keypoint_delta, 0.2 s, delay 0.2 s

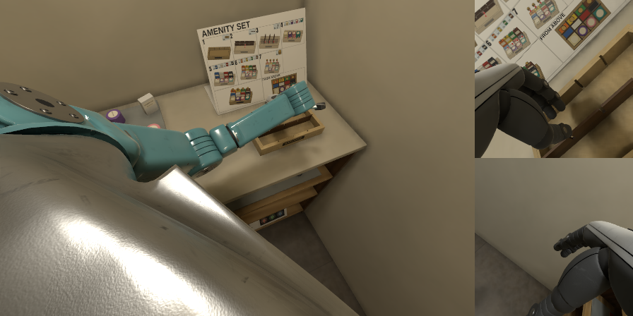R 313 738 -195, 0 100 0, 93 0 36, 96, tips 15 -12 123, 21 106 124, 4 106 125. L 127 547 498, -1 100 2, 33 2 -94, 19, tips 16 -30 124, 24 -64 125, 6 -64 125. Base. Head 40 58. Camera 1471, 0 85 53, 100 0 0

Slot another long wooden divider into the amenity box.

R500500500t500500500 L396493483499500496495500505t499501500i500499500m501498500 B500500500 E499500
